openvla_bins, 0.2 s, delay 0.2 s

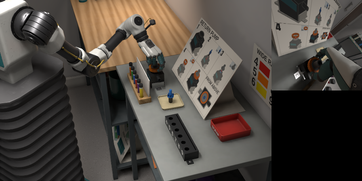R 90 -114 1888, 6 82 57, 71 37 -60, 50, tips 15 15 124, 23 80 125, 6 80 125, -10 40 63, -21 39 56. Base. Camera 1098, -6 -82 -58

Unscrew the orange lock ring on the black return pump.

128 128 128 124 64 83 95 127 118 131 128 133 129 128 133 130 128 128 127 128 128 127 128 128 128
